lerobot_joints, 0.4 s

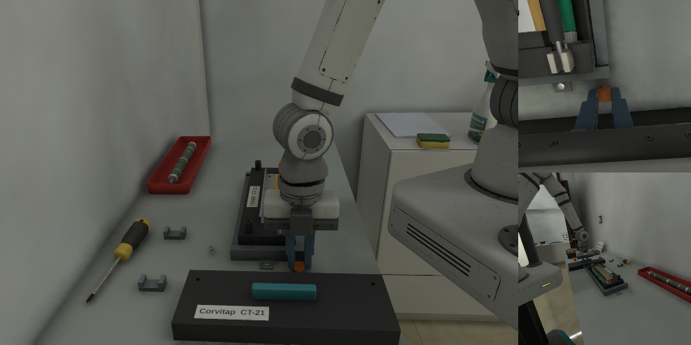R joints -82 32 126 1 22 -72, 115 413 25, -1 0 -100, -46 -89 0, 15. Torso joints 549. Base. Camera -323 661 422, 84 -35 -43, -39 -92 -2
{"j1.pos": -82.2, "j2.pos": 32.0, "j3.pos": 126.1, "j4.pos": 1.1, "j5.pos": 22.0, "j6.pos": -71.7, "grip.pos": 14, "t1.pos": 548.9, "forward.pos": 0.0, "left.pos": 0.0, "turn_left.pos": 0.0}

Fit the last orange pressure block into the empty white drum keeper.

{"j1.pos": -82.3, "j2.pos": 29.1, "j3.pos": 126.2, "j4.pos": 1.0, "j5.pos": 24.8, "j6.pos": -71.5, "grip.pos": 9, "t1.pos": 549.0, "forward.pos": 0.0, "left.pos": 0.0, "turn_left.pos": 0.0}
